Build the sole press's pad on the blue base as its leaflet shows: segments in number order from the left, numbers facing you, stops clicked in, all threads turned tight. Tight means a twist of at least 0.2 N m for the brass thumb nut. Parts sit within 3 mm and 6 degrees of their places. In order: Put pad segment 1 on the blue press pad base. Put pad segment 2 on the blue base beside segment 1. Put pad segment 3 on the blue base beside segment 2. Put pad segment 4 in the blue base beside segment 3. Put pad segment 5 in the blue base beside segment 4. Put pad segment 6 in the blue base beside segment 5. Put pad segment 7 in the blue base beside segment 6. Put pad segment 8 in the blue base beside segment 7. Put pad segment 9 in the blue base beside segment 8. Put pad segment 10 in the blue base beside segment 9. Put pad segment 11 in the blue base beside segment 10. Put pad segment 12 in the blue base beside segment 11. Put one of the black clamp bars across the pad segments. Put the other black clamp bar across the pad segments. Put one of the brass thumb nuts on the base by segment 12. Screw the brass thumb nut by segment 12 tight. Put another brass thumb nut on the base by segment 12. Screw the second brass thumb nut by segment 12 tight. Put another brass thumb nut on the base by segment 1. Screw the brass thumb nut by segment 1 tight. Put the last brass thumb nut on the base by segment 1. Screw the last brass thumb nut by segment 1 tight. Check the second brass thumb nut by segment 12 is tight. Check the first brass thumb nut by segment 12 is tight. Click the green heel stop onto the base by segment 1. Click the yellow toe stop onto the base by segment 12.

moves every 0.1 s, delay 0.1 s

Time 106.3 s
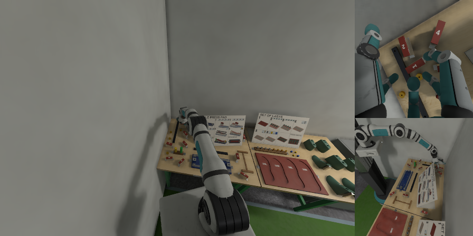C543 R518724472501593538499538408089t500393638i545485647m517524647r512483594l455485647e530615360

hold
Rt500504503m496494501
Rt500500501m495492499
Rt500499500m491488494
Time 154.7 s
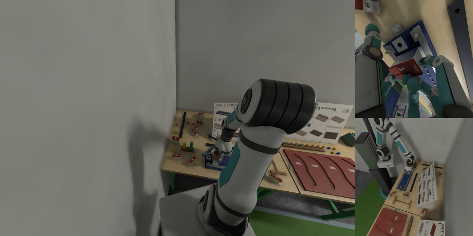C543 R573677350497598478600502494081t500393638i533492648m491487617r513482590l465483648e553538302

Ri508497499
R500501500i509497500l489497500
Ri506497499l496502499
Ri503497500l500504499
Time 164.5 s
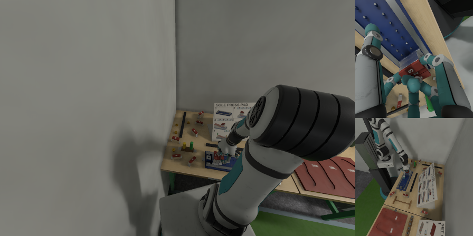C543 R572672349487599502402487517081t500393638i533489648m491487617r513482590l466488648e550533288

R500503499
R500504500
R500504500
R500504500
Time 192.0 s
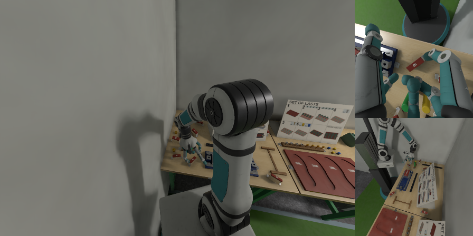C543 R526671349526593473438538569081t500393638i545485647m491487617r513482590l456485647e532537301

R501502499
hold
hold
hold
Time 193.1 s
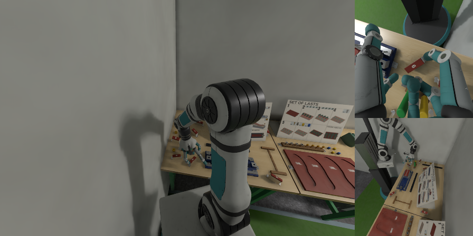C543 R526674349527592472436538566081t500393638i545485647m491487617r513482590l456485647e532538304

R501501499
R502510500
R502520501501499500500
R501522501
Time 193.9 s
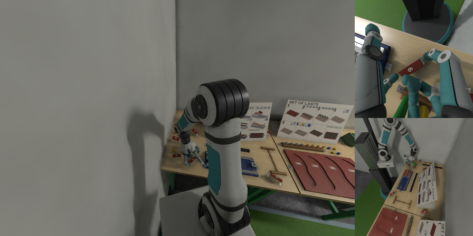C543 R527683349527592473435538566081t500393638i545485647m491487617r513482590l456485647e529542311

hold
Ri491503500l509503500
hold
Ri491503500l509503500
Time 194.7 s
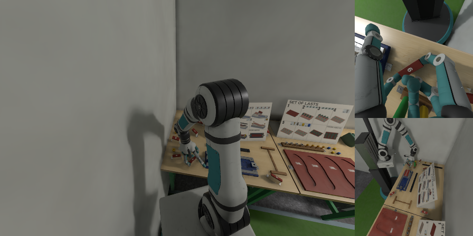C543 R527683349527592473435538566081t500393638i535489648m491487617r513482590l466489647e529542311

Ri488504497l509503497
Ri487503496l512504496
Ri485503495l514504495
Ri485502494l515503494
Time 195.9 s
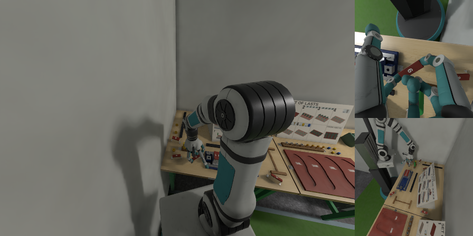C543 R532669347515597479452526584081t500393638i533490647m491487617r513482590l466491647e537535296

R528476492508530507500
R531480493507531508500
R535485496505532508500
R537489497503533508500
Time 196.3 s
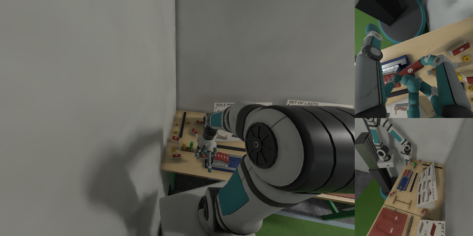C543 R544659344495599489494511599081t500393638i533490647m491487617r513482590l466491647e542532275

R540493498501533508500
R542496499500533508500
R544499500498533508500
R545501501496533508500
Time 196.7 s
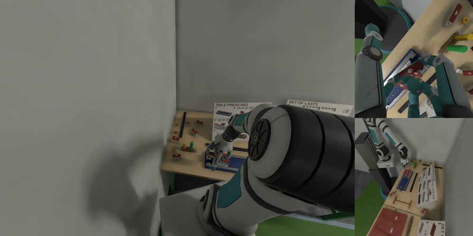C543 R562657344478597498542512590081t500393638i533490647m491487617r513482590l466491647e542532273

R545503501495533508500
R545505501494533508500
R543508501493531507500
R539510501492528506500
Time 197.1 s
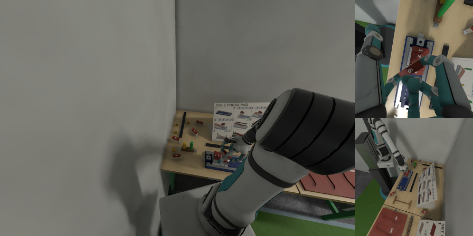C543 R581659344465594505578526557081t500393638i533490647m491487617r513482590l466491647e550533283

R532512501492524504500
R525514501492521501500
R516515501492520500500
R509516500491521501500
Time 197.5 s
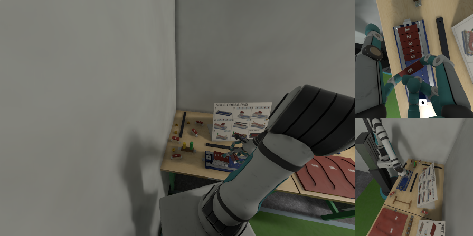C543 R594665345462592506591536521081t500393638i533490647m491487617r513482590l466491647e562536291

R500517499491521501500
R494517499492519501500
R493516499495514500500
R496513499497508500500
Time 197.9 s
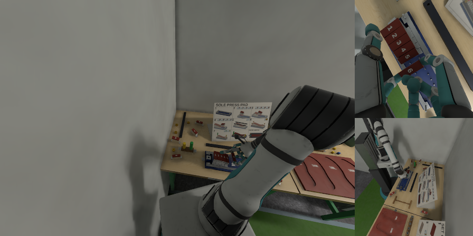C543 R594673345462592506592539489081t500393638i533490647m491487617r513482590l466491647e567538295

R499507499
hold
R500499500
hold
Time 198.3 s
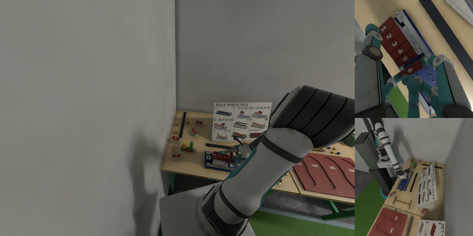C543 R593675345462592506591538484081t500393638i533490647m491487617r513482590l466491647e569539297

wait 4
R499499499
hold
R499499500
hold
hold
R499500499
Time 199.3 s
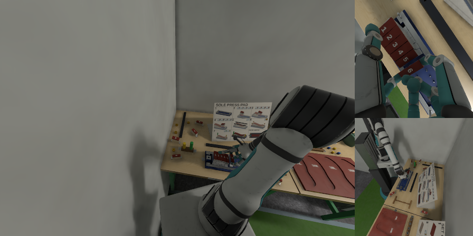C543 R593675345462592506591538484081t500393638i533490647m491487617r513482590l466491647e568539297

R498501499
R497503500
R496504501
R496503501
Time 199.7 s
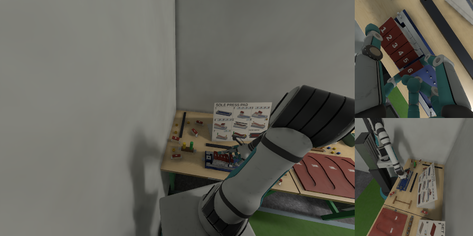C543 R592677345462592506591538484081t500393638i533490647m491487617r513482590l466491647e569540298

R498503500500500499500
R499504499
R499504499
R500504500
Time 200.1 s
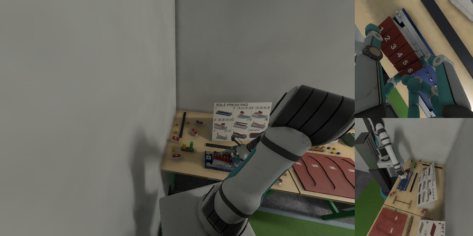C543 R591679345463593506591537484081t500393638i533490647m491487617r513482590l467491647e569540298

R500504500
R500504499
hold
R500499500
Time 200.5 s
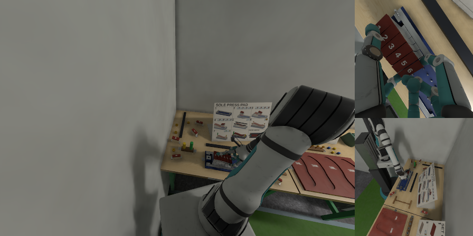C543 R591680345463593506591538484081t500393638i533490647m491487617r513482590l467490647e570541300

R499499500i496501499l504500500
Ri494501498l506500499
Ri492501498l508499499
Ri489501497l511499497
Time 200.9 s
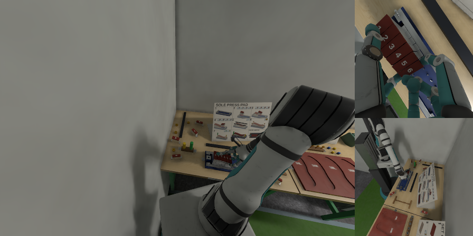C543 R591680345463593506591537484081t500393638i534490647m491487617r513482590l466490647e570541299

Ri487501496l514500496
Ri503497499l497496499
Ri507496499l493495499
Rl493496499
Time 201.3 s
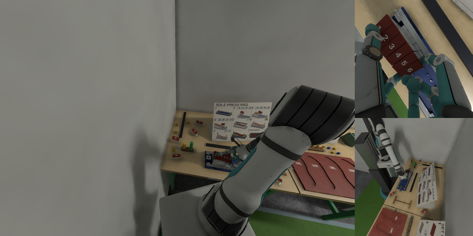C543 R591680345463593506591537484081t500393638i535489647m491487617r513482590l465488647e570541299

Ri509497500l490497500
Ri507498500l492499500
Ri505499500l496500500
Ri502500500
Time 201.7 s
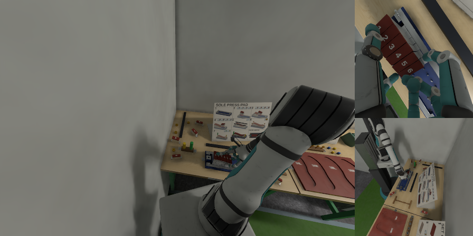C543 R591680345463593506591537484081t500393638i544485646m491487617r513482590l456485647e570541299

Rl500501500
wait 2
R499487500
R497474502500498499500
R487467510501495497500
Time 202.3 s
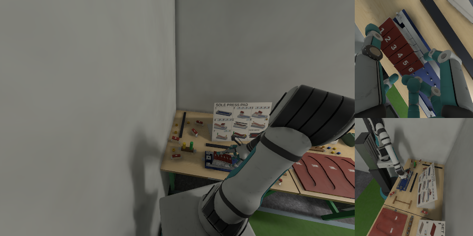C543 R591676345463593506592537485081t500393638i545485646m491487617r513482590l455485647e568540298

R476468521502491495500
R466475531503487493500
R458484538504484492500
R455491542504482491500
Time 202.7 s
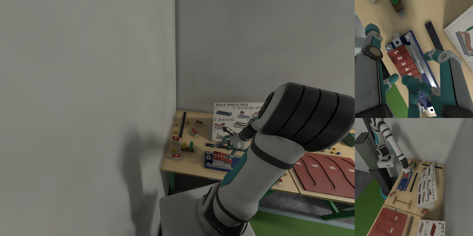C543 R580664356471596504596529501081t500393638i545485646m491487617r513482590l455486647e557535293

R455496542504481490500
R455498542503480490500
R455499542502480490500
R454503542501481491500
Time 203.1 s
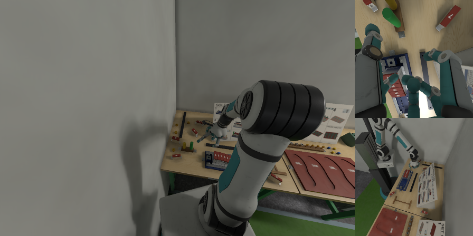C543 R560662375486599501594513531081t500393638i545485646m491487617r513482590l455486647e550535297

R456507540501482492500
R464515533501485494500
R473521525501489496500
R485521514500494498500
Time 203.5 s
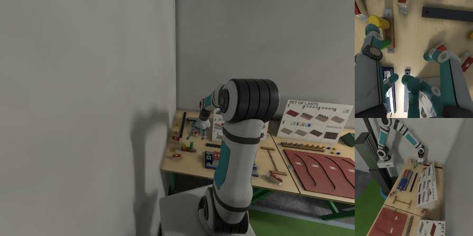C543 R543668391498600500585502553081t500393638i545485646m491487617r513482590l455486647e544540310

R494516505500497499500
R500508500
R501502499501499500500
hold
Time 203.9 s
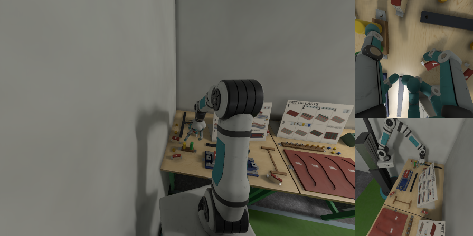C543 R540674393500600499582500557081t500393638i545485646m491487617r513482590l455486647e541544317

hold
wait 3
R502499499
hold
hold
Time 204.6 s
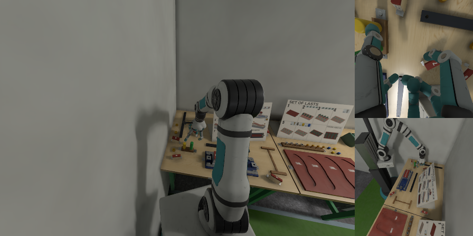C543 R540674394500600500582500557081t500393638i545485646m491487617r513482590l455486647e542544317

hold
R501498508501501499500
R502498518502502497500
R502499526504503494500
R503499530505503493500
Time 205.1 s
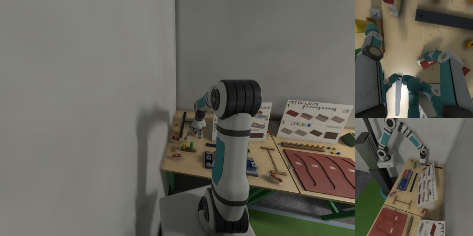C543 R540673398502600501583498556081t500393638i545485646m491487617r513482590l455486647e541545319

R502498525504502494500
R502499517503501496500
R501499508
R501499502
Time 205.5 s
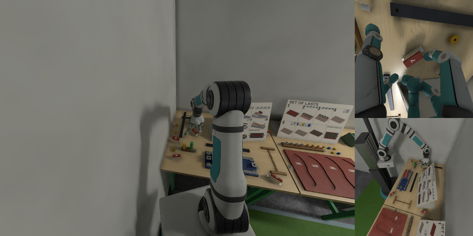C543 R541673408511599506584488553081t500393638i545485646m491487617r513482590l455486647e539548324

hold
hold
hold
R500511500500501500500
R500522501
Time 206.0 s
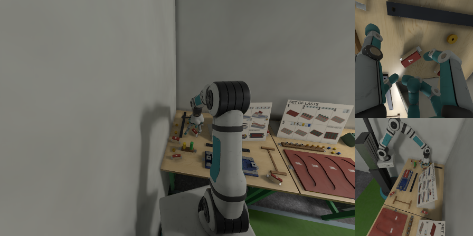C543 R542673409511599507584487553081t500393638i545485646m491487617r513482590l455486647e539549324

R500523500
R500517499
R500509498
hold
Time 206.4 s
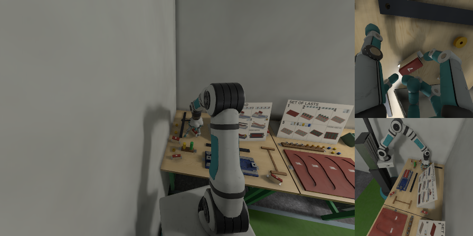C543 R541682410511599506584487552081t500393638i545485646m491487617r513482590l455486647e539552329

hold
hold
R501499500i491503501l509503500
hold
Ri491503500l509503500
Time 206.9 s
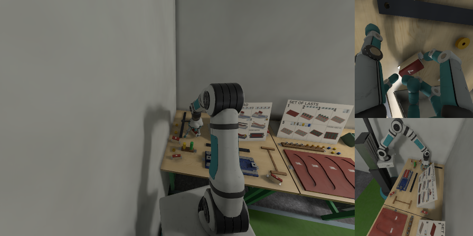C543 R541683410511599507584487552081t500393638i544486647m491487617r513482590l456486647e539553330

Ri491503499l509503500
Rl506502500
Rl506502500
Ri493502499l508502498
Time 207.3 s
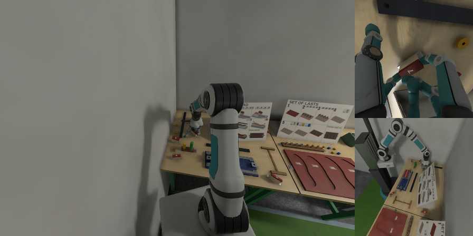C543 R541683410511599507584487552081t500393638i534489647m491487617r513482590l465489647e539553330

Ri490502499l511502497
Ri489502498l514502496
Ri487502497l515502495
Ri485502495l516501494
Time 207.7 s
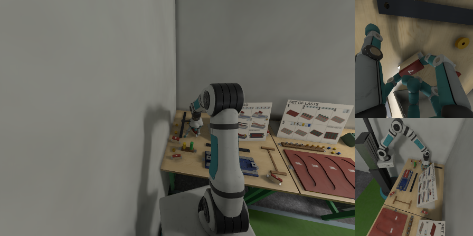C543 R541683410511599507584487552081t500393638i534490648m491487617r513482590l466490648e539553330

hold
R501498499
R501488499500497500500
R501475498499493500500
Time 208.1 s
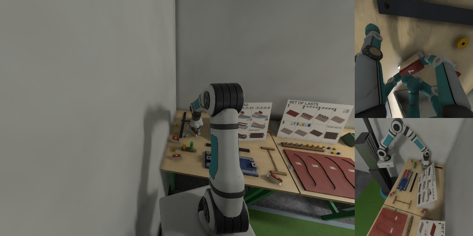C543 R541683410511599507584487552081t500393638i534490648m491487617r513482590l467490647e539553330

R502459497498484501500
R503448495497475501500
R505445491497469501500
R507448486497465502500
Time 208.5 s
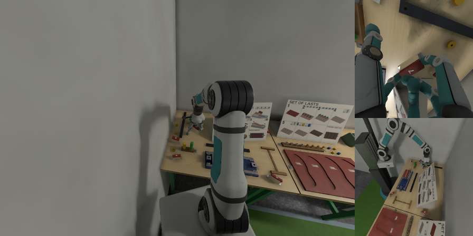C543 R542667408509599507570489571081t500393638i534490648m491487617r513482590l467490647e540546321

R510453481497462502500
R512458475497461501500
R515466469497460501500
R518474464498460502500
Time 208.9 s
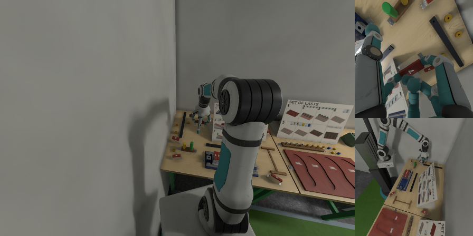C543 R545646401503600506521493598081t500393638i534490648m491487617r513482590l467490647e543538305

R520483460499460502500
R521490458499460502500
R522494458500460502500
R523495459500461502500
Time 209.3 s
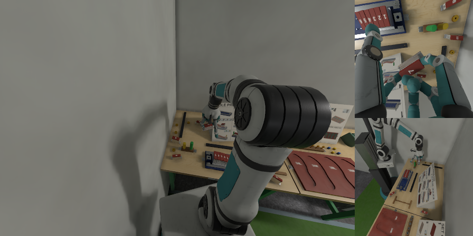C543 R553638384497600505461494592081t500393638i534490648m491487617r513482590l467490647e544533289

R526495459501463502500
R529495460502464502500
R535495460502465502500
R540495461502467501500
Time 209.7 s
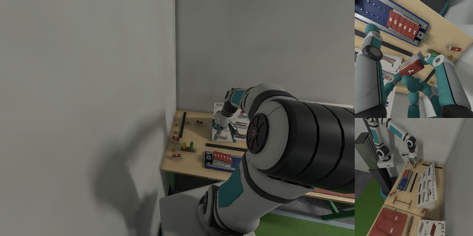C543 R564636366490599504417490556081t500393638i534490648m491487617r513482590l467490647e543532275

R542499466502474501500
R541506472501483500500
R536523478500492500500
R529541483499497499500
